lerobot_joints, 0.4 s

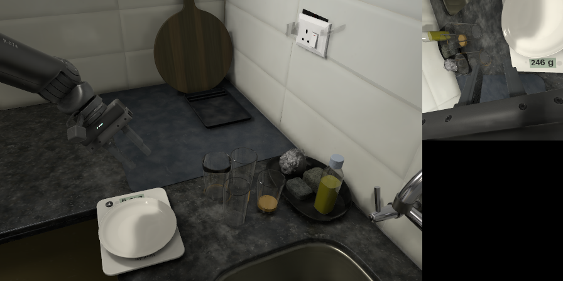R joints 82 9 34 122 -59 55 -4, 245 -452 1017, -35 -55 -76, 0 81 -59, 35. Camera -364 -365 1488, 75 -32 -58, -38 -92 1
{"j1.pos": 82.1, "j2.pos": 9.0, "j3.pos": 34.4, "j4.pos": 122.2, "j5.pos": -58.6, "j6.pos": 54.5, "j7.pos": -3.8, "grip.pos": 32}

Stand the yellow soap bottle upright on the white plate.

{"j1.pos": 87.6, "j2.pos": 11.8, "j3.pos": 29.9, "j4.pos": 116.0, "j5.pos": -65.0, "j6.pos": 46.0, "j7.pos": -32.7, "grip.pos": 40}
